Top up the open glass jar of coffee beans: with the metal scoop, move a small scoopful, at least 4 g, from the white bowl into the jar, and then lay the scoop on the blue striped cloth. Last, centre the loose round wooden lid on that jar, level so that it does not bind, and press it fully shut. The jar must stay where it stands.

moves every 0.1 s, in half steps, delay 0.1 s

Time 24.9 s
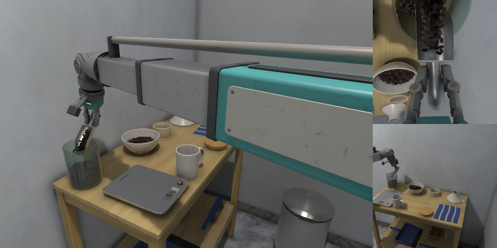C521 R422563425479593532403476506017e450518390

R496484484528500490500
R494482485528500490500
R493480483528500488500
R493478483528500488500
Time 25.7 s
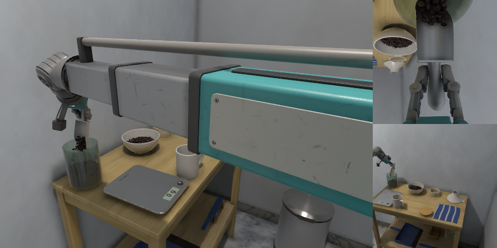C521 R419554418493574567400492499017e442518368

R493458477532500489500
R491454478534500488500
R491452478533500486500
R490450476533500486500
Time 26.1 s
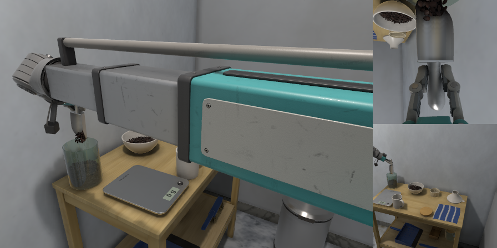C521 R417546413499556583400502498017e438518357

R492448475533500486500
R490446476533500486500
R490444476533500486500
R490444476534500488500
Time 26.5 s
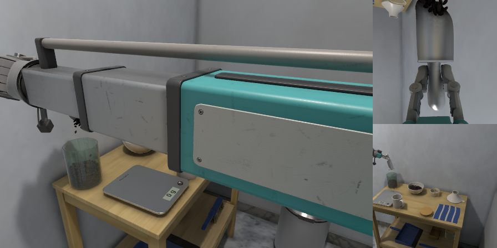C521 R415535408504534594401513500017e435518348

R491450480528500490500
R493462483522500491500
R497478493513502495500
hold
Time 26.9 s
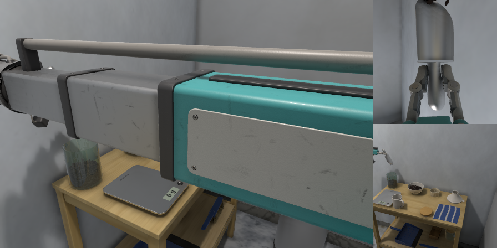C521 R413526404506515599402520503017e433518343

R500498500
hold
hold
hold
